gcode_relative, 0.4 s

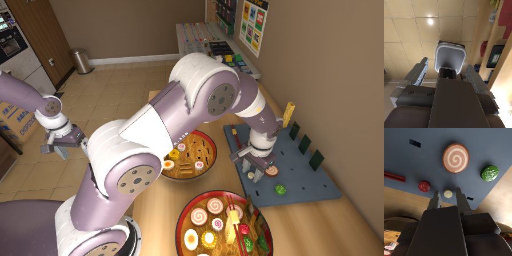R 343 -540 41, 0 0 -100, -75 -66 0, 38. L 341 78 78, 0 0 -100, 0 -100 0, 94. Base. Camera -52 -392 594, 74 10 -67, 10 -99 -3

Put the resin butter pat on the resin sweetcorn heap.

T1 G91 G1 X0.3 Y-0.5 Z-3.1 A0.0 B0.0 C0.0 S0.3
